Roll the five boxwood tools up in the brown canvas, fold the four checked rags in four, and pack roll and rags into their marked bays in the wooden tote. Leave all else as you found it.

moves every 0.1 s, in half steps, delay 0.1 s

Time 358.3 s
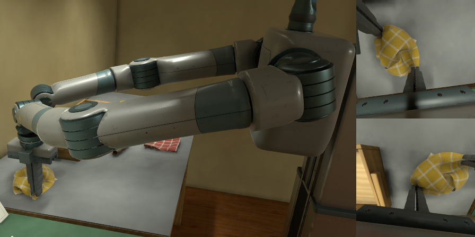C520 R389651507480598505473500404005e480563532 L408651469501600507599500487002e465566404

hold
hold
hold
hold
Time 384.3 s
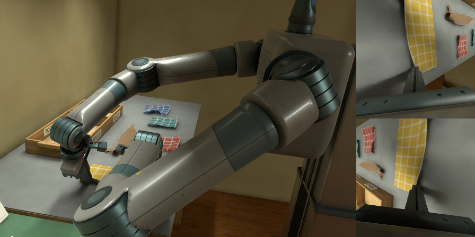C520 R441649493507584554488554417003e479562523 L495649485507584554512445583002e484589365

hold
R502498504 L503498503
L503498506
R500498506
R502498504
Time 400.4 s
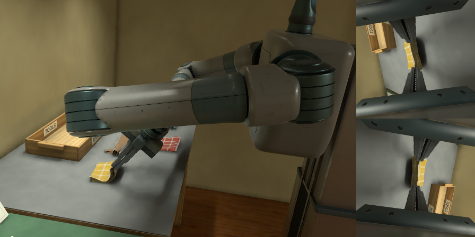C520 R464635522440580497420441510003e523575606 L461635496443580516580559490003e463558412

R451446517 L450446518502500507500
R450446518502500507500 L448446517
R448446517 L448446517502500507500
R447448518502500507500 L448448517502500507500
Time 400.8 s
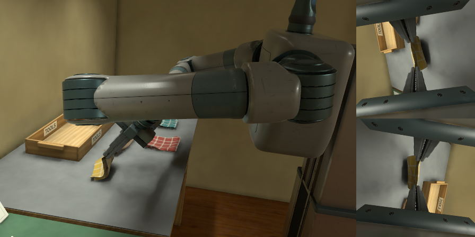C520 R457627525438579498422439510003e522569607 L453627499441579517578561490003e462552412

R448452517502500507500 L448452517502500507500
R451456517502500507500 L451458517502500507500
R454466514500500508500e493476502 L454466514502500507500
R458474512 L458476512502500507500
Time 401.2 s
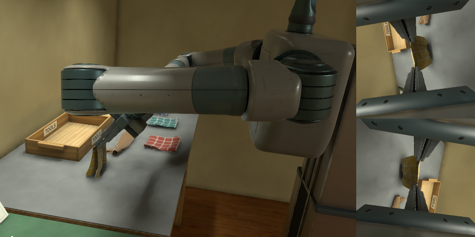C520 R449621527436577498423437509003e521564608 L446621501438577517577563491003e461547412

R461484509500500506500 L461482509502500507500
R468488508500500506500 L466488506
R477492503 L477492503
L487496502500500503500
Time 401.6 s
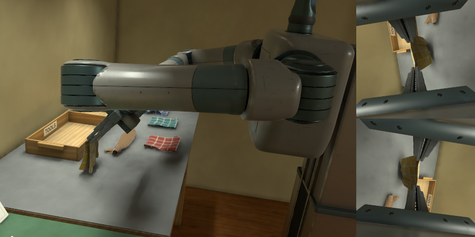C520 R443617529434575498425434509003e520562608 L440617503436575517575566491003e461546412

hold
hold
R501498499
hold
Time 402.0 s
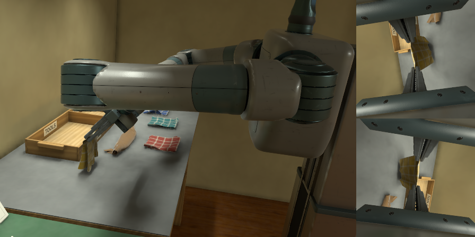C520 R440616530433574498426433509003e520562608 L437617504435574517574567491003e461546413

hold
hold
hold
hold
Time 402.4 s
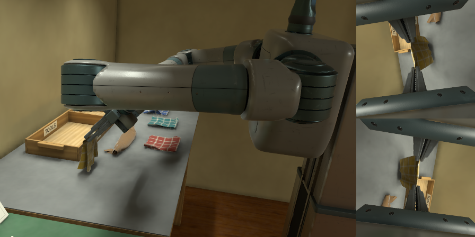C520 R440616530433574498426433509003e520562608 L437617504435574517574567491003e461546413

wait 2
R507506493501500499500 L507506493e500498500
R514514488500500497500 L512514487500500497500e500502494
R522524480501500496500 L521522481500500494500
R526528475500500494500 L526528475
R533528471500500494500 L533528471498500493500
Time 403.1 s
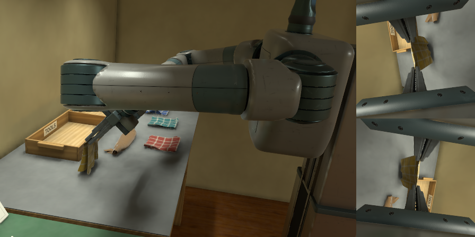C520 R442619529434575498425434509003e520563608 L439619503436575517575566491003e461546412

R536526468500500494500 L537528467
R540524464500500494500 L542526465500500494500
R542524465500500494500 L543526464500500494500
R544528465 L544528465500500494500
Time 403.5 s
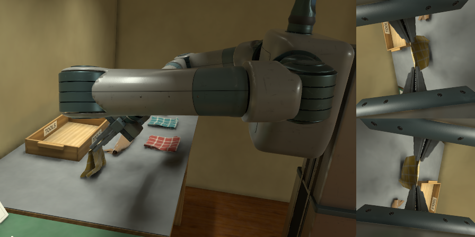C520 R447623524436577498423437509003e518566605 L444624498438577517577563490003e461548409

R546532466498500496500 L544530468498500496500
R547538471498500496500 L549538472498500496500
R550544476 L550544473498500496500
R552548477498500496500 L550550476498500496500
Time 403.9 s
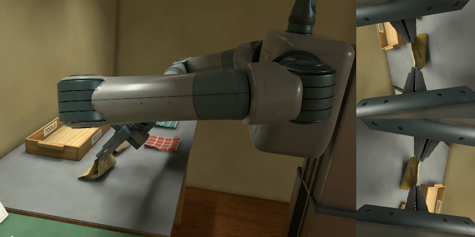C520 R454628519438579498422439510003e517571603 L451629493441579517578561490003e462552406

R552552477 L550552479e507540498
R550552479501500496500 L552552480500500497500e508540500
R552552480501500496500 L552552480500500497500e508540500
R551548485 L552548483
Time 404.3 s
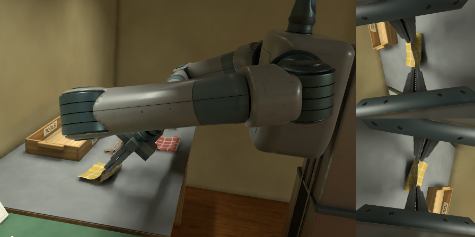C520 R460635517439580497421440510003e519577601 L457636491442580516579560490003e463558406

R549546486 L549546486500500497500
R549542489 L549542489
R546538492e515526495 L545538490
R544534492 L544534492
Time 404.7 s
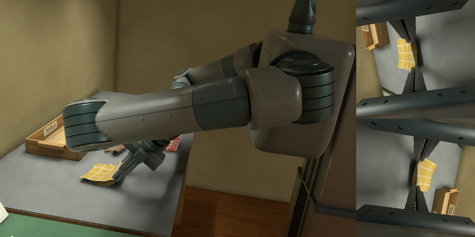C520 R468643514441580497420441510003e521583600 L465644488443581516580559490003e464565406

R537528493 L538530492
R527520495 L527520495
R515510495
hold
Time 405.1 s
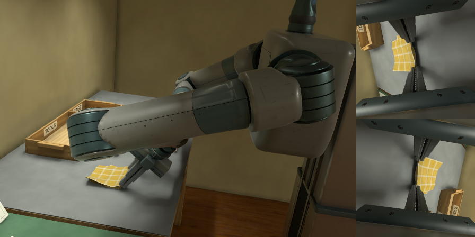C520 R474648514441580497420441510003e523586599 L471648488443581516580559490003e466570408

hold
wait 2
R506494497500500500511 L506494497500500500510
R510490498499500499519 L510490498501500499519
R514478497498500490500 L514478497500500492500
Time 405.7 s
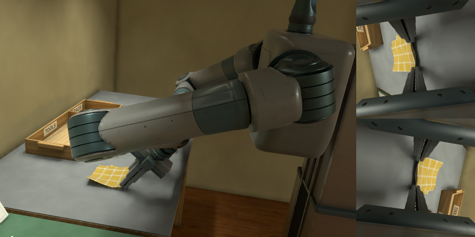C520 R474648514441580497420441510008e523586599 L471649488443581516580559490008e466571408

R516466498497500480503 L515466495498500482503
R514454500496500469500 L513454493495500470500
R511444503496500460509 L510444490493500461509
R502436510499502458500 L498436479490500458500e481418457
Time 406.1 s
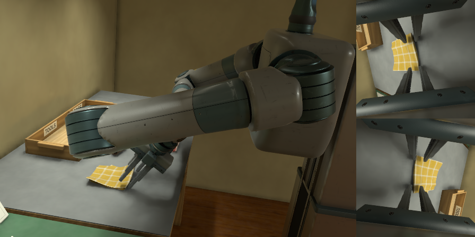C520 R476644514447585496416447511025e522583600 L473645487449585516584553489025e465567406

R492428517502504455510 L485426469488498455509
R482422524506504453500 L472420460486498456500
R477418530507504455506 L463418454483498457507
R475422529507504457500 L463422454485498461500
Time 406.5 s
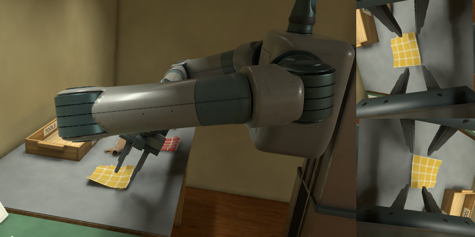C520 R475636515464593497407465512044e515571600 L472637484466594511593535487043e462555399

R479432527506504462500 L466430460486498465500
R486452517 L478450471
R493470510
L497488492497500494500
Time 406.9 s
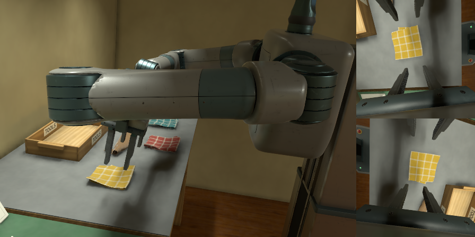C520 R471625520487599501402487513050e509561599 L465625477487599502598513487050e462545393

hold
hold
L501498499
hold
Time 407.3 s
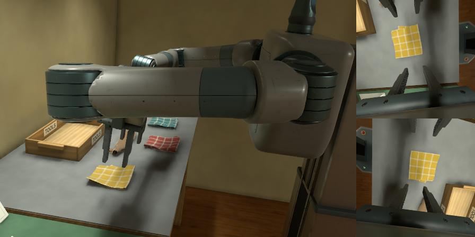C520 R471623521489599501401489513050e509560599 L465623477490599501599510486050e462543393

B500494500
B501485500
B502472500
B503461500
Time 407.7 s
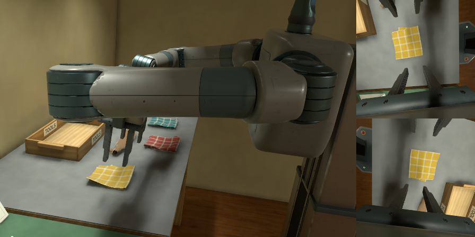C520 R471623524489599502401489513050e509560601 L465623479490599501599510486050e462543395

B504451499
R503500506 B505443499
B505437499
B505433500
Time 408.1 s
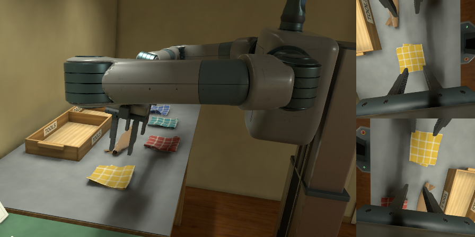C520 R472623542489599501402489514050e510560620 L466623498490599501598510486050e463543414

B505430500
B505429500
B505431499
B505435499
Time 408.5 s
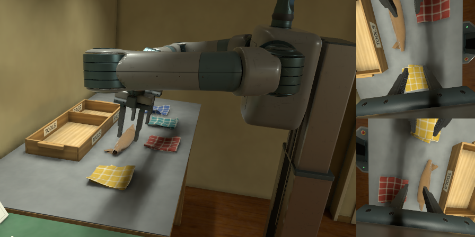C520 R474623574489599501402489514050e512560649 L468623530490599501599510486050e464543442

B504441499
R501498496501500499500 B504448500
B503458500
B503468500
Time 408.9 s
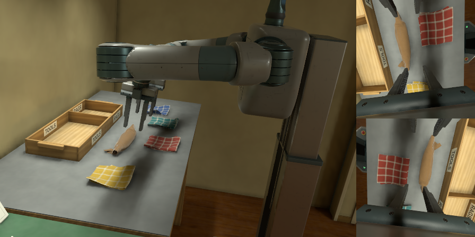C520 R475623598489599501402489514050e514560673 L469623554490599501598510486050e466543467

B501479500
B501490500
hold
R503496494
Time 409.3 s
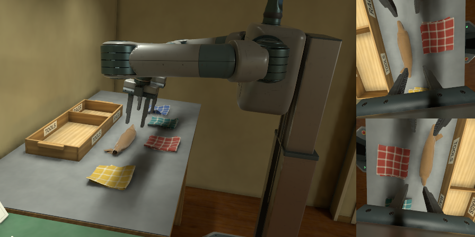C520 R476623606490599501401490514050e514560683 L470623561490599501598510486050e466543477

hold
hold
hold
R487512499500500497503 L487512490500500497503
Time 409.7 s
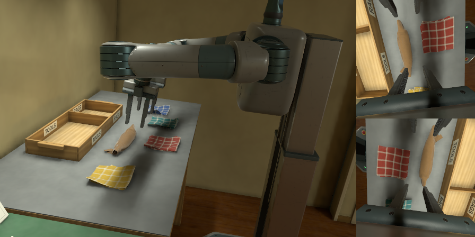C520 R476623605490599501401490514050e514559683 L470623561490599501598510486050e466543477

R472526498500500494505 L468526478500500494507
R453544494498500490500 L448544465500500489500
R442556494498500487503 L437554459498500487503
R442564494498500487500 L435564461498500487500
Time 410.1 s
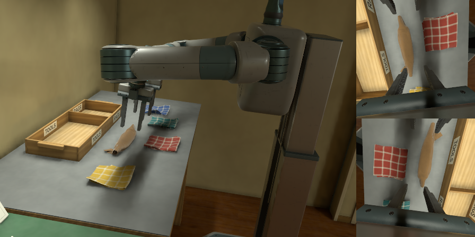C520 R472627605493600501401493514058e513561682 L465627558493600501599507486060e467545475

R448568497498500487500 L443568465500498489500
R463570498 L458570474500498492500
R476568499 L474568481
R487568499 L487568490
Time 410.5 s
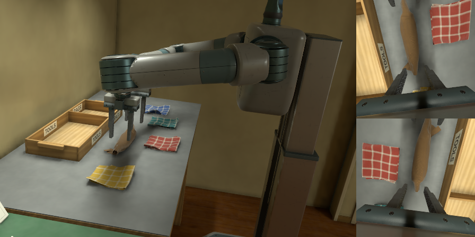C520 R464636605500600500401500514058e510565676 L457636553499600500599501486060e468551471

R494566500 L494566494
R500558500 L499558499
R501548499 L501546499e503524508
R501536499 L503534500
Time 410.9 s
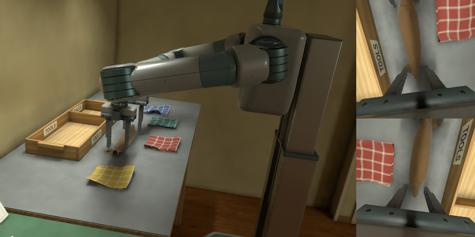C520 R462648605500600500401500514058e510571674 L455647552500600500599500487060e469558471

R501524499 L501522499
hold
hold
hold
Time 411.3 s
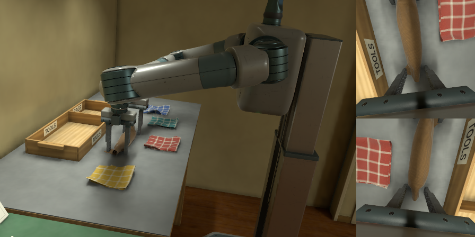C520 R462652605500600500401500514058e511573674 L455651552500600500599500487060e469559472

R501500499
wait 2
R501498499500500500488 L503500500500500500488
R503498497500500500477 L503500500500500500476
R501498496
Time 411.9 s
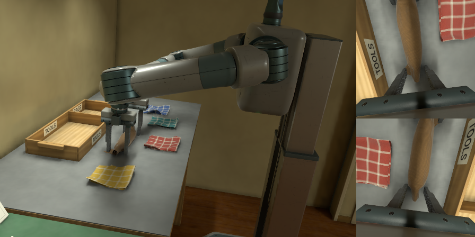C520 R462652605500600500401500514046e511574674 L455651552500600500599500487059e469560472

R501498496500500500490 L503500500500500500490
R500498494500500500490 L503500503500500500490
R501498496500500500490 L503500503500500500490
R501498496500500500490 L503500503500500500490
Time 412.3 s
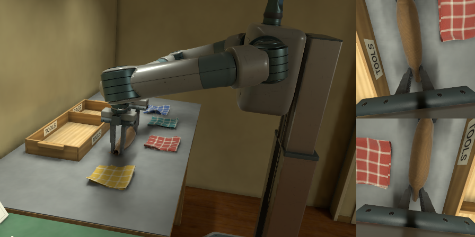C520 R462652604500600500401500514025e511574673 L455651552500600500599500487026e469560472

R501498496500500500492 L501500501500500500492
R501498493500500500492 L501500501500500500492
L501500501500500500492
L503502500500500500495
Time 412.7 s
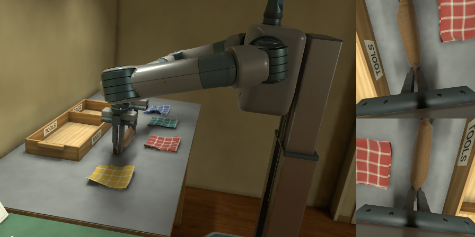C520 R462652604500600500401500514009e510574673 L455651553500600500599500487009e469560473

L503500500501500499495
hold
hold
hold
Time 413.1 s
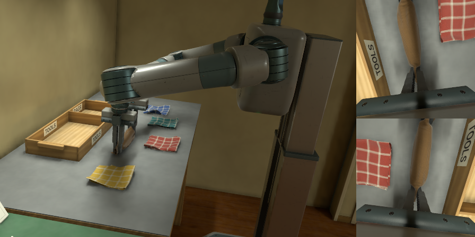C520 R462652603500600500401500514009e510574673 L455651553500600500599500487008e469560473

hold
hold
R500490497 L501494501
R500482497 L501486501
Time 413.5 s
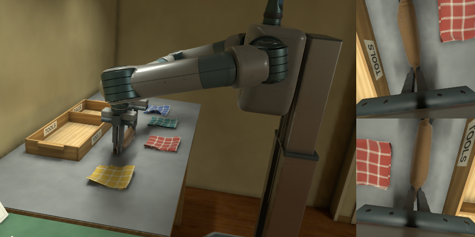C520 R462652603500600500401500514009e510574673 L455651553500600500599500487007e469560473

R500472497 L501476501
R500466497 L499466501
R500462497 L499460501
R499460499 L499458501
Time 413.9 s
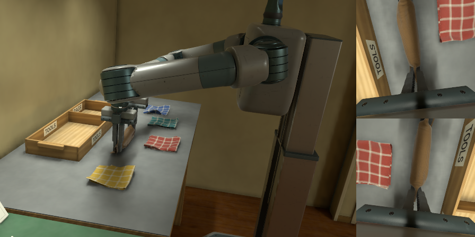C520 R462649603500600500401500514009e510572673 L455649553500600500599499487007e469559472

R499462499 L499462501
R499466499e493478502 L500466503
L500476503
R501486499
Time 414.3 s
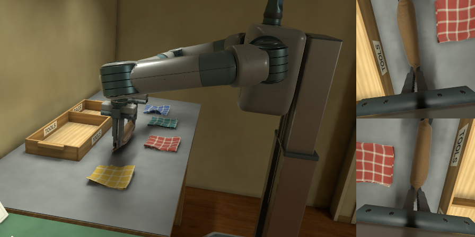C520 R462644603500600500401500514009e509570674 L455644553500600500599500487007e469556472

hold
hold
hold
R500480497 L497480500
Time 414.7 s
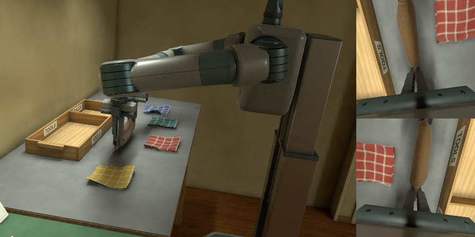C520 R461642604500600500401500514009e509568674 L454642553501600500599499487007e468555472

R496464496 L494462500
R490444496 L489442500
R489432495 L487430499
R483424495 L483424498
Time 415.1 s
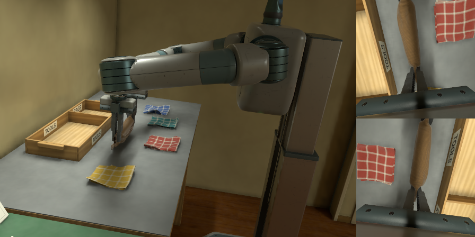C520 R461638603500600500401500514009e508566674 L453638553500600500599500487007e468553471

R477422495 L477422498
R464428494 L466428498500502503500e496454499
R452436493500500503500 L450436497
R435452493500500506500 L435452496502500504500
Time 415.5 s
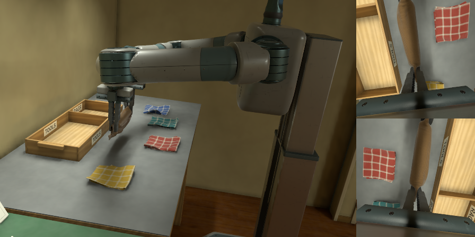C520 R457627603500600500401500514009e506561673 L449627552500600500599500486007e467547470

R423466493 L424468496502500504500
R415482494500500506500 L415482496502500507500
R411490492500500506500 L411490495502500507500
R408496492500500508500 L408494495502500507500
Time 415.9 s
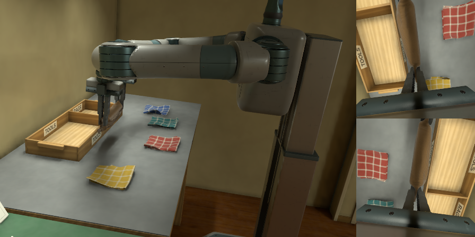C520 R445622602498600500401498514009e501558669 L438622552498600500599502486007e467543472

R409496494500500508500e468488450 L409496497502500507500
R409498494500500508500 L409498497502500507500
R409498494500500508500 L409498497502500510500
R409500494500500508500 L408498498e497500538
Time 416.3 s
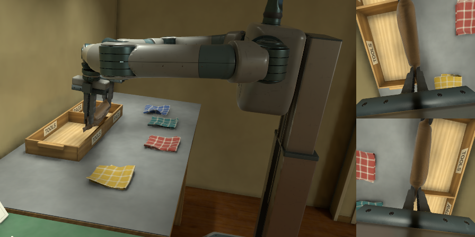C520 R432622602495600501401495514009e497556662 L424622551495600500599505487007e466543475

R408500492500500508500 L408500498502500510500
R411506495500500508500 L411506498
R416510495500500508500 L416512498502500507500
R428518498 L428518500502500507500
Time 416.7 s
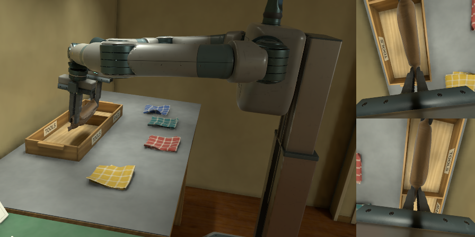C520 R418623601492600501401492514009e492555653 L411623551492600501599508487007e466543480

R439522497502498507500 L439522503502500507500
R450528500 L451526503502500507500
R456532500502500507500 L458530504
R460534501500500506500 L460534504502502504500
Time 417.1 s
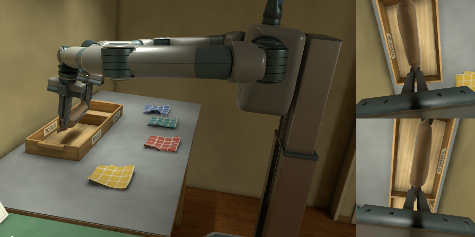C520 R408627601489599502401489514009e489556645 L401626551489599501599511487007e466546487

R463536501500500506500 L463536504502502504500
R468534502 L468534505500502506500
R472530501 L472530504500500506500
R483520500500500503500
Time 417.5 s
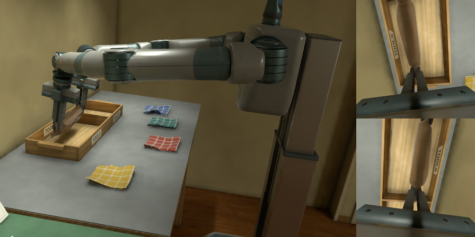C520 R402632602488599502402487514009e488558639 L395632551488599501598512486007e466550492

L492510503
R499504499 L499502501
hold
hold
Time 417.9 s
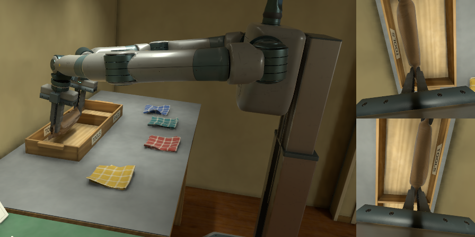C520 R400634602487599502402487514009e487559637 L393634551486599501598514487007e466551495

hold
hold
hold
hold
hold
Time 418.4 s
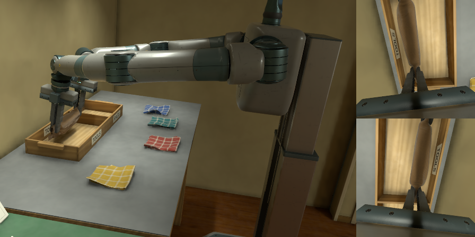C520 R400634602487599502402486514009e487559636 L393634551486599501598514487007e466552495

hold
hold
hold
hold
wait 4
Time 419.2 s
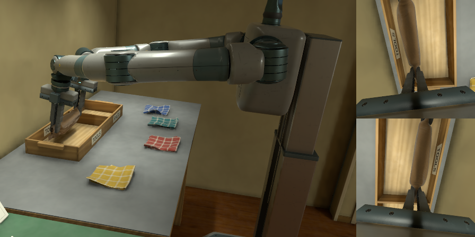C520 R400635602487599502402486514009e487559637 L393634551486599501598514487007e466552495

hold
hold
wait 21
R503506497 L504506501
R503518497 L504516501501500499500
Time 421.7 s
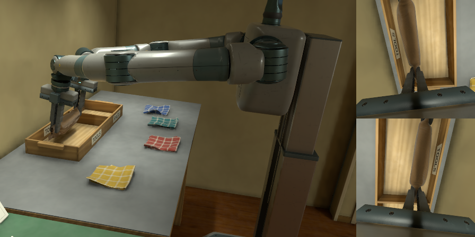C520 R400635602487599502402486514009e487559637 L393634551486599501598514487007e466552495

R506530497499500499500 L506530500
R508538497500500497500 L507538501501500496500
R513538495498500496500 L514538500
R518536495498500493500 L520536500500500494500
